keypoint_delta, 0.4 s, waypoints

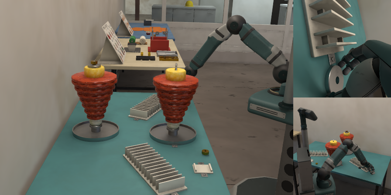R 130 650 1973, -8 88 47, -100 -5 -6, 53, tips 14 9 124, 21 81 125, 4 74 126. Base. Camera 665, 1 31 95, 100 -2 0

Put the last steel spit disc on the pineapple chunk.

R501502500483499498518502501t502512500i500493500m500496500 B500500500
